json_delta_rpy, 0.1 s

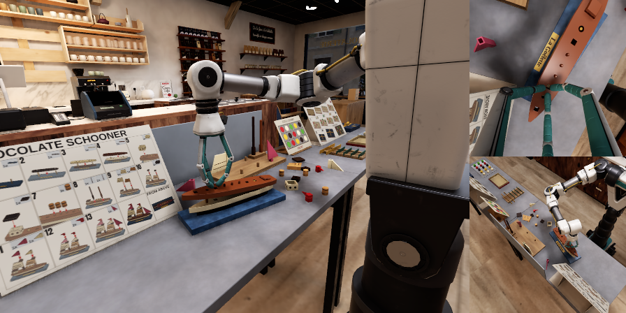R 468 -57 110, -1 -2 -100, -97 24 1, 11, tips 0 -12 199, 11 6 199, -10 6 199. Base. Camera -15 354 386, 66 -69 -30, -73 -68 -3

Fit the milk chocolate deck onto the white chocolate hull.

{"arm": {"position": {"x": 0.0, "y": -0.1, "z": -3.0}, "grip": 0.07}}
